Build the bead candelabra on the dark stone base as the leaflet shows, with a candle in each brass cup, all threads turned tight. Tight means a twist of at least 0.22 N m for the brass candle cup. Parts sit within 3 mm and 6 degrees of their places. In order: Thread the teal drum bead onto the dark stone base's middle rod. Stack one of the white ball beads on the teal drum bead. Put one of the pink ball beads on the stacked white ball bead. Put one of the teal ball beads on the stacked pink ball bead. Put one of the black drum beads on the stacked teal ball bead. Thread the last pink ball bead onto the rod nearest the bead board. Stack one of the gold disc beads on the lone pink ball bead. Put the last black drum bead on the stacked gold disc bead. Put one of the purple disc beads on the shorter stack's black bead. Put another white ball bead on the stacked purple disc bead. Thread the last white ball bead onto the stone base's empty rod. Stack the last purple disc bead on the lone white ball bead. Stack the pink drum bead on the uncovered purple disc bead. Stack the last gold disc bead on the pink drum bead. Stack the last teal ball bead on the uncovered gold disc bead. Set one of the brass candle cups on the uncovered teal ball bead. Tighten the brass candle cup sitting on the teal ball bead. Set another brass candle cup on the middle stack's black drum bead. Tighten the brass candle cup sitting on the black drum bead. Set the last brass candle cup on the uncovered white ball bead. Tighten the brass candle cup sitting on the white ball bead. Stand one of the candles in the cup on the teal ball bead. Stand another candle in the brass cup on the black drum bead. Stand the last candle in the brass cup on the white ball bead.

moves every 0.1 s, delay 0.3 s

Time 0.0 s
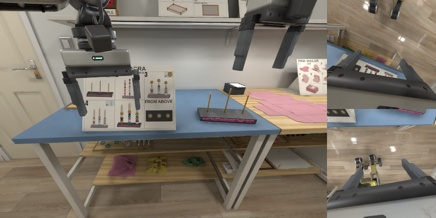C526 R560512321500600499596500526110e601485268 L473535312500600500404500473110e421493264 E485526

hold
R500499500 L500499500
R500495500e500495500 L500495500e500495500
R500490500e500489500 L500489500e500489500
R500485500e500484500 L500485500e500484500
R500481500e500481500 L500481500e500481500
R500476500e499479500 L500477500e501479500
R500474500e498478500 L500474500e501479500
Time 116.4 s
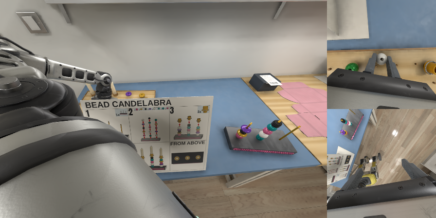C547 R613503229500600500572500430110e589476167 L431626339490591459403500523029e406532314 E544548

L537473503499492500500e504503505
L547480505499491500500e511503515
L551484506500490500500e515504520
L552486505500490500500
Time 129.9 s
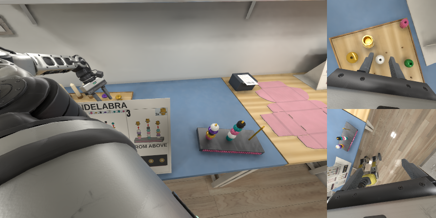C548 R613503229500600500572500430110e589476167 L426616365538590480455500411045e404535310 E544548

L500502500
L500511500
L500519500
L501522500
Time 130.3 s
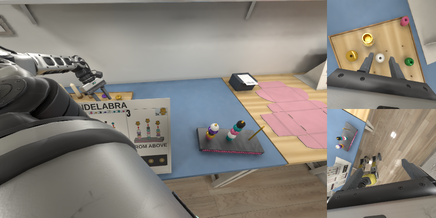C547 R613503229500600500572500430110e589476167 L426616365538591481454500411045e404535311 E544548

L500520500e510497513
L499512501e508497509
Le503499503
hold
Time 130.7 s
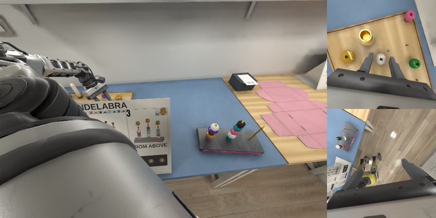C548 R613503229500600500572500430110e589476167 L426624365538590480455500411045e407536315 E544548

L500500499500500500475
hold
L500500500
hold
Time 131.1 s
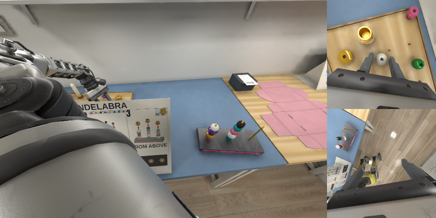C547 R613503229500600500572500430110e589476167 L426626366538591481455500411039e409535317 E544548

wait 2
L504482499500496500500e489494488
L511466499500491500500
L523465497500487500500
L538472495500484500500
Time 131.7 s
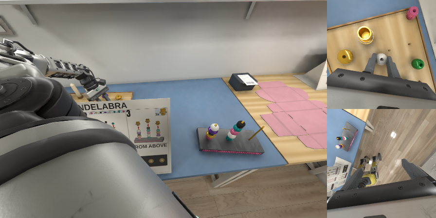C548 R613503229500600500572500430110e589476167 L426626365538590481455500411030e409535317 E544548

L547477494500483500500
L550480493500483499500
L550481492500482499500
L550481492500482499500e498497496
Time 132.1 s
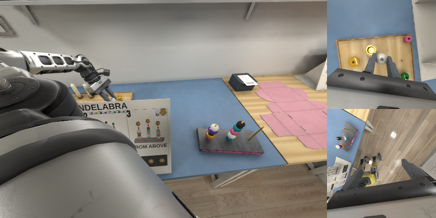C547 R613504229500600500572500430110e589476167 L439612364540591490475500403030e402532307 E544548

L550481492500482500500e500499500
L550480493500482500500
L549481493499482499500
L549481493499482499500
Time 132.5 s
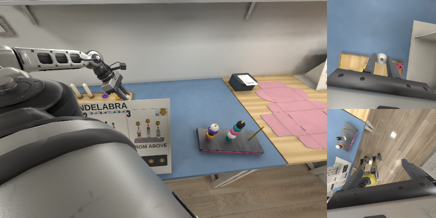C547 R613504229500600500572500430110e589476167 L461603360542591501502501400030e400529303 E544548

L549482492500482500500
L550482491500482499500
L550483490500482499500
L549485489500482500500
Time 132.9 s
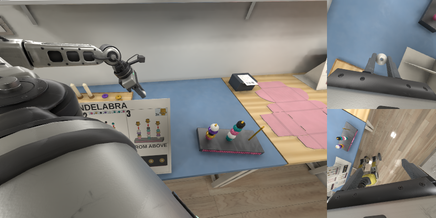C547 R613503229500600500572500430110e589476167 L483594357540591512528500404030e403529309 E544548

L549486488499482500500
L549487487499482499500
L549489485500482499500e553505536
L549490484500482500500
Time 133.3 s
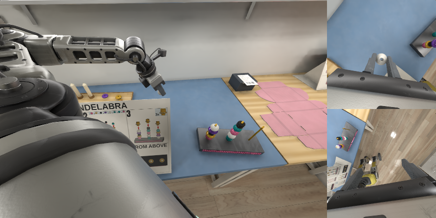C547 R613503229500600500572500430110e589476167 L505587352535591523553501415030e414531322 E544548

L548492483500482500500
L548494481500482499500
L548495479500483499500
L548497478500483500500e570495506
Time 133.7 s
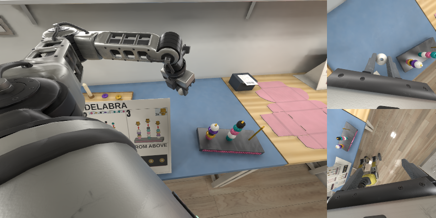C547 R613503229500600500572500430110e589476167 L527582345528591531574500432030e437534338 E544548

L547498477500482500500e571493498
L546499476500483500500
L545501474500483500500
L546502473500484499500
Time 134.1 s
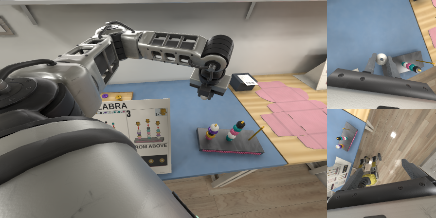C547 R613504229500600500572500430110e589476167 L549581336519591538589500455030e468534344 E544548

L546503473500490499500
L546503473
L547503473
L547503474
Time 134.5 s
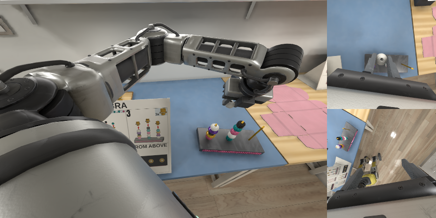C547 R613503229500600500572500430110e589476167 L569581325509591541598500478030e497534337 E544548

L545505475
L541509477
L528518484
L515523492
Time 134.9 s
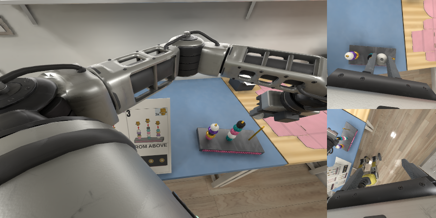C547 R613503229500600500572500430110e589476167 L589582313508591541598501480030e518534323 E544548

L505516498
L501505500
hold
hold
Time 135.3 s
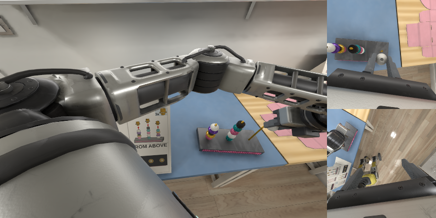C547 R613503229500600500572500430110e589476167 L600590307508591542598500480030e528537310 E544548

L502502511
L504504520
L503506516
L501508506
L500510502
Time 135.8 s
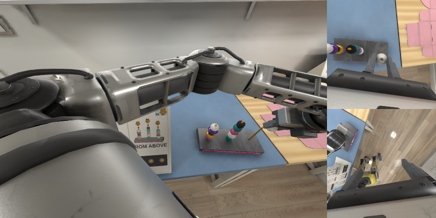C547 R613503229500600500572500430110e589476167 L601591309509591541598500479030e528538311 E544548

L500513501
L500523500
L500533499
L501538500
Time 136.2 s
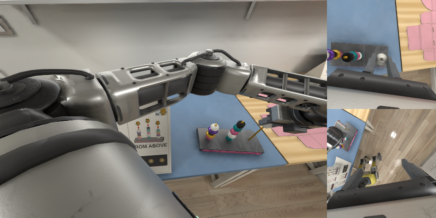C547 R613503229500600500572500430110e589476167 L601594313509591541598500479030e528540311 E544548

L500540500
L500539500
L500533500500500500513
L500519499
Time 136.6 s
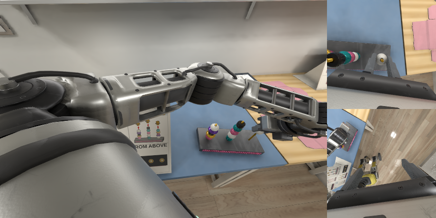C547 R613503229500600500572500430110e589476167 L601608313509591541598500479029e528546309 E544548

hold
L500500500
hold
hold
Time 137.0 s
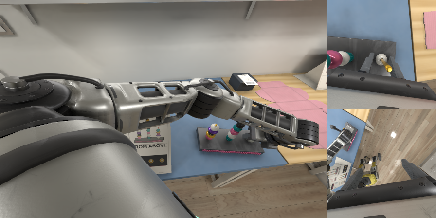C547 R613503229500600500572500430110e589476167 L601621313508591541598500479042e528553304 E544548

L500479500
L500458500
L499449501500499500500
L497448502500498500500
L489450507500497500500
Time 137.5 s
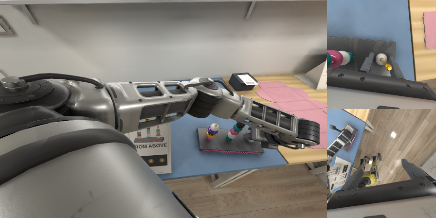C548 R613503229500600500572500430110e589476167 L601618313509591541598500479042e528552306 E544548

L479456513500495500500
L467470520500495500500
L458485525500495501500
L454498528499495501500
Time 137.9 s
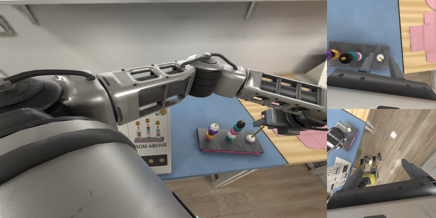C547 R613503229500600500572500430110e589476167 L599595314508590542598500482042e526540313 E544548

L453506529499495500500
L452509529500495501500
L452508528500495501510
L453508528500495501500
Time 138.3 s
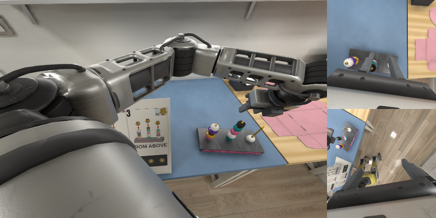C547 R613503229500600500572500430110e589476167 L582587324505591542599500489042e512536328 E544548

L453508528500495501500
L453508527500495500500
L453508527500495500500
L452508526500495501500e453499506
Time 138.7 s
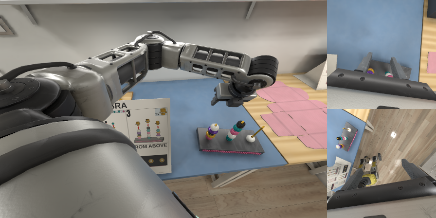C547 R613503229500600500572500430110e589476167 L561590337502591542600500496052e493538339 E544548

L452508525500495501500e452496503
L452508524500495500500
L451508524500495500500
L451508523500495500500
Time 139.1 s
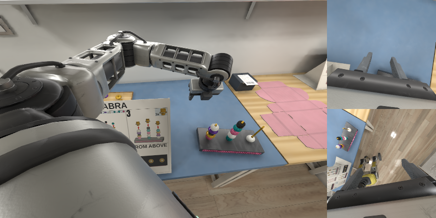C548 R613503229500600500572500430110e589476167 L540594349498591542600500504052e471539343 E544548

L451509522500495501500
L450509521500496501500
L450509520500496500500
L450508519500495500500
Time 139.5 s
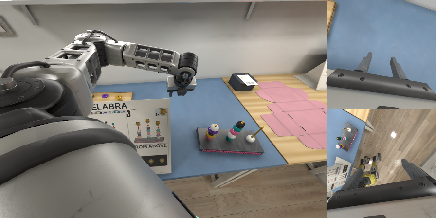C547 R613504229500600500572500430110e589476167 L518597360496591542599500511052e449539342 E544548

L449509518500495500500
L449509518500495500500
L449509517500495500500
L449509516500495500500
